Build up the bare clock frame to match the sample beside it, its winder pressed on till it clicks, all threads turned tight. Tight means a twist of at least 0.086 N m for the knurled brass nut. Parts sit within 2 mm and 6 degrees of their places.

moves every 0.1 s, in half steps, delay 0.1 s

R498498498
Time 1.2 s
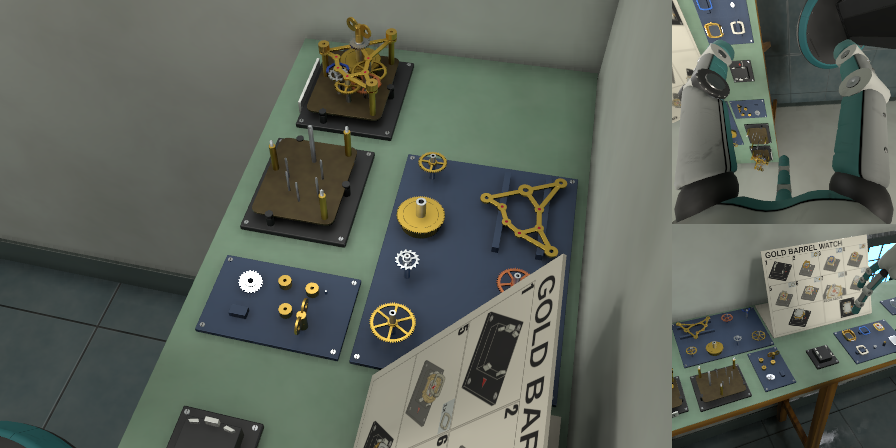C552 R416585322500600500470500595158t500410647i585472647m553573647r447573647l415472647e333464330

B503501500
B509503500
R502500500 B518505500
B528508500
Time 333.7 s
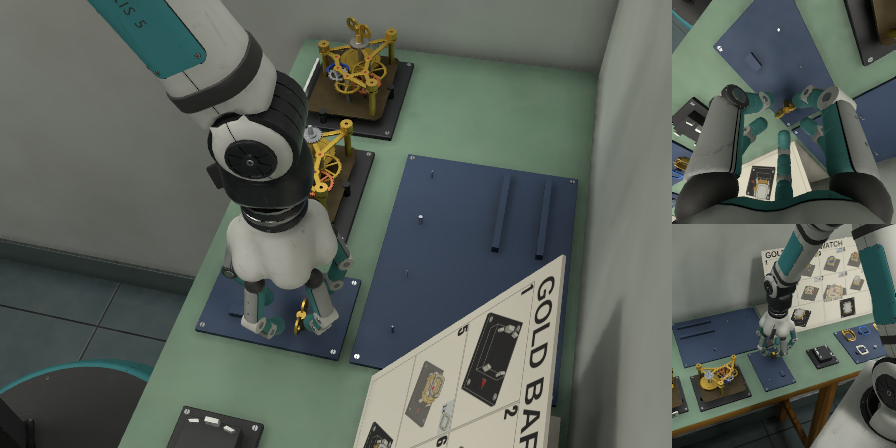C552 R481662352500600500597500474041t500471646i527491646m516523646r483524646l473491646e429513358

R500522502t500500501m500499500l500500501
R498518500t500502499i496501499m498497499r502497499l504501499
R498512498t500501501i500500501m500500501r500500501l500500501
R498506500t500502499i497501499m498498499r502498499l503501499
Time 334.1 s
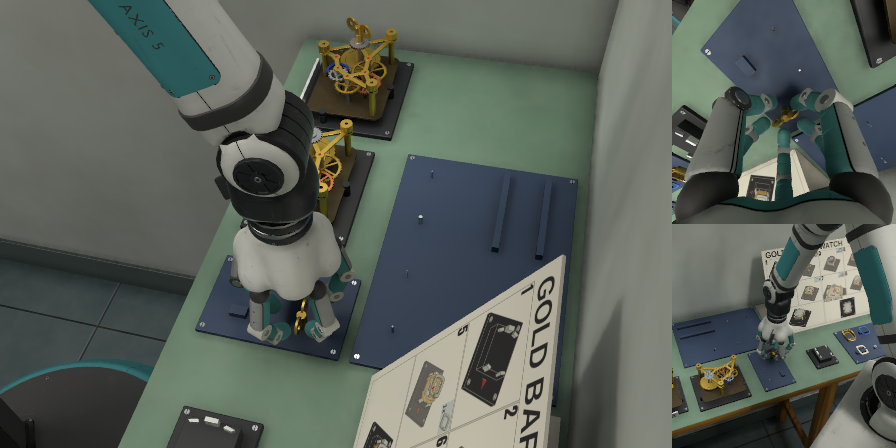C552 R481667353500600500596500473034t500474646i523493645m514519645r485520645l477492646e431516358

Rt500499501i502499501m501502501r499501501l498499501
hold
Rt500500501i500500501m500501501r500500501l500500501
Rt500504501i496501501m498497501r502497501l504502501
Rt500508500i492502500m496494500r504494500l508503500
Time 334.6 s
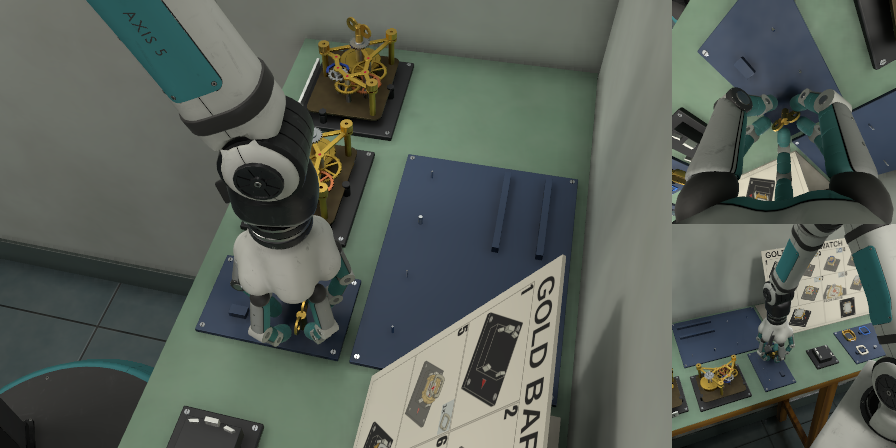C552 R481668353500600500596500473035t500474647i524492647m515521646r485521646l476492647e432516358

Rt500510500i490503500m494491500r506492500l510503500
Rt500506500i494502500m494491500r507491500l506502500
Rt500506500i494502500m497496500r503496500l506502500
Rt500502499i498501499m499499499r501498499l502501499
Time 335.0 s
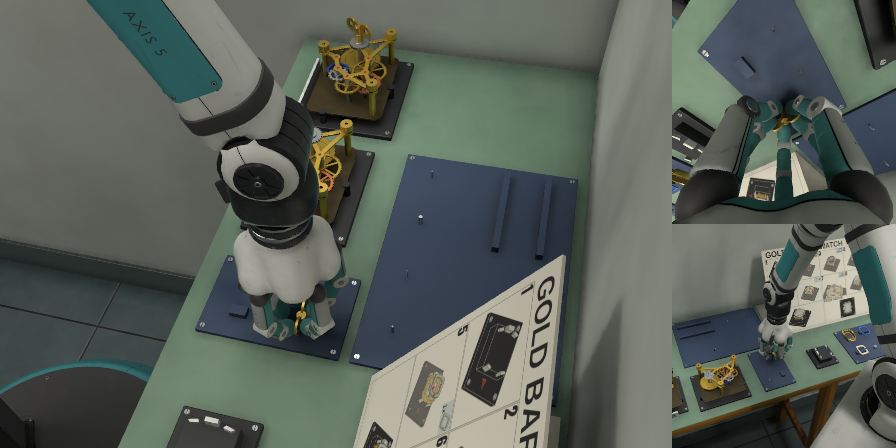C552 R481668353500600500596500473015t500484647i515495647m509512647r491513648l485495647e432516358

Rt500504497i494502496m497496496r503496496l506502496
Rt500506496i490504494m494492494r506492494l510503494
Rt500507496i489504493m493490493r507490493l511504493
Rt500503498i494503496m495494496r505494496l506503496
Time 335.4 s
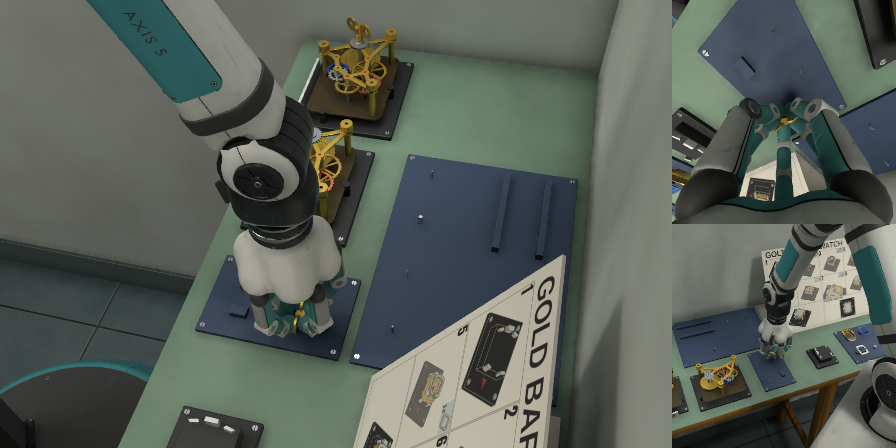C552 R481668353500600500596500473010t500489645i511495645m508511645r492511646l489496645e432516358

Rt500499500i499501499m498498498r502498498l501501499
Rm498498499r502498499
hold
Rt500501500
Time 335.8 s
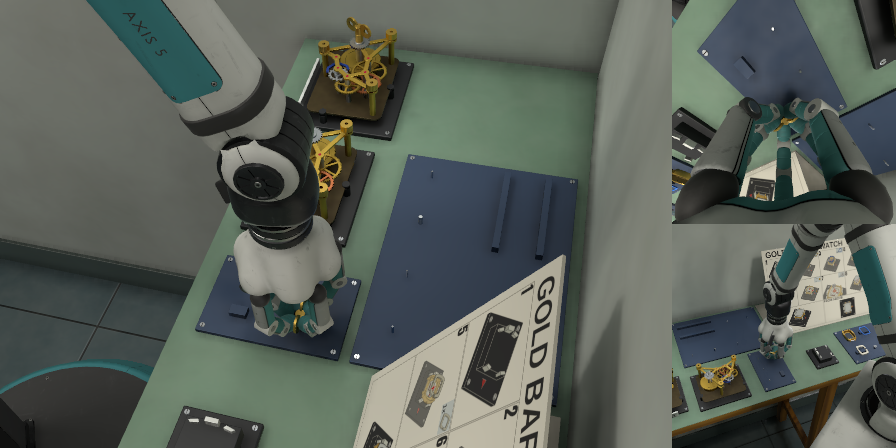C552 R481668353500600500596500473012t500487645i511495645m508511646r491512646l489495645e432516358

R498496498
R498492498
R498484500
R498478500
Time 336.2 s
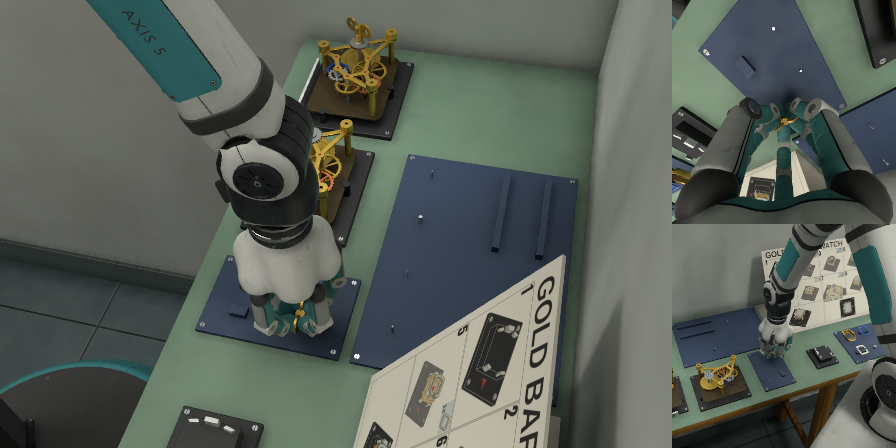C552 R481667353500600500596500473011t500488645i511495645m508511646r491512646l489495645e431515358

R498476504
R499476508500496500500
R500470528500484500500
R501460550500470500500
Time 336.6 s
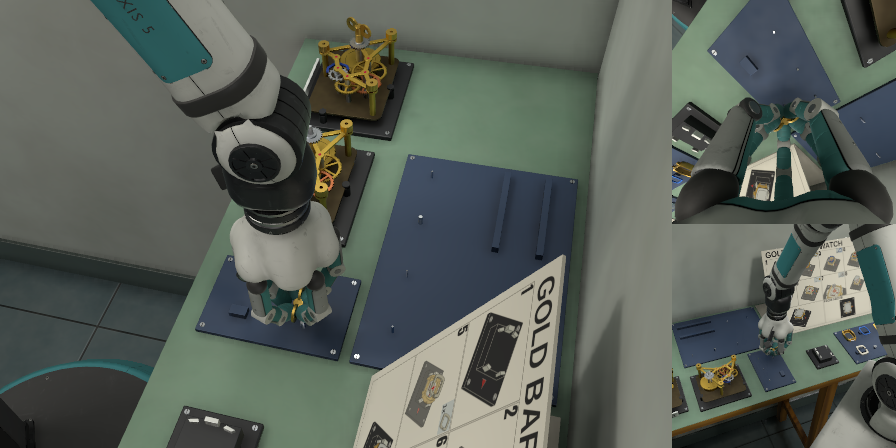C552 R481662354500600500597500476011t500488645i511495645m508511646r491512646l489495645e427512360

R501456572500458500500
R502456588500452500500
R502460594500448500500
R504462594502446500500
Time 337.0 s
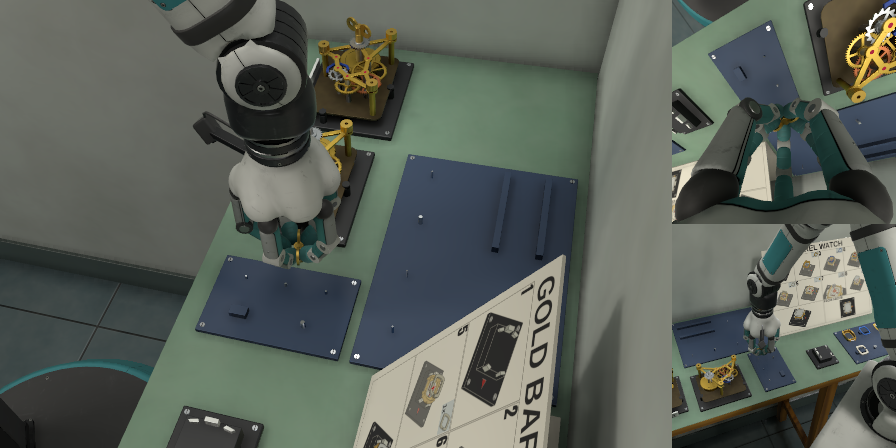C552 R481653371500600499600500508011t500488645i511495645m508511646r491512646l489495645e421507369

R503468596502444500500
R503474598502444500500
R503482598502444500500
R502488594500446500500
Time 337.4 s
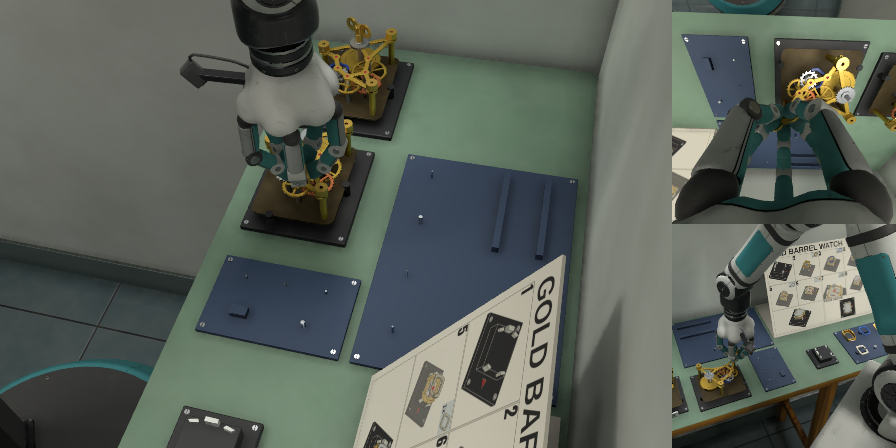C552 R482646393500600500588500548011t500488645i511495645m508511646r491512646l489495645e418506378

R501494578500454500500
R500500554502468500500
R500504528502482500500
R501504510
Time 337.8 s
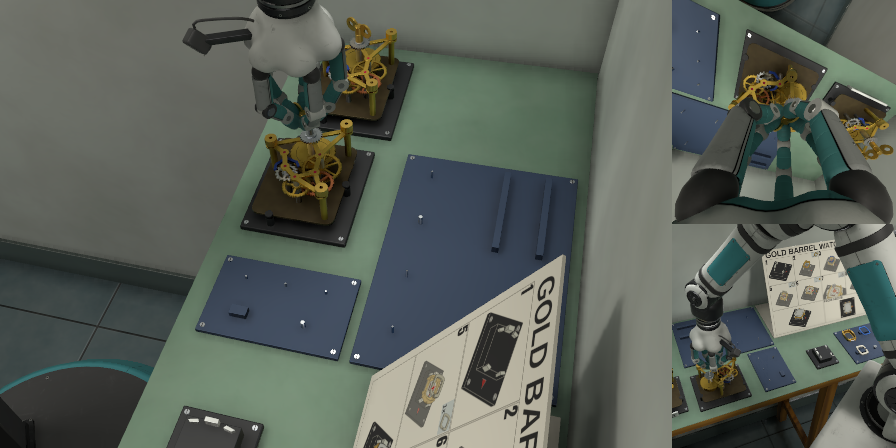C552 R483646408500600499569500572011t500488645i511495645m508511646r491512646l489495645e419508383

hold
R498500496
hold
hold
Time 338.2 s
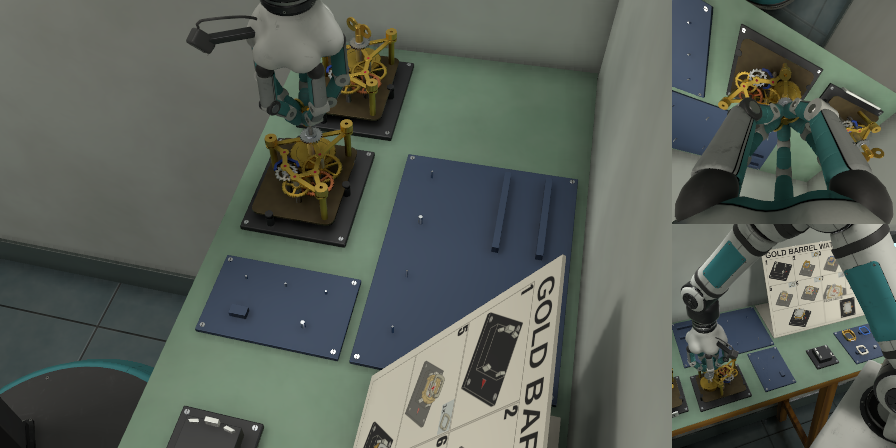C552 R483647409500600500568500573011t500488645i511495645m508511646r491512646l489495645e419508384

hold
hold
hold
R498498496
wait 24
R500500498
R502502498
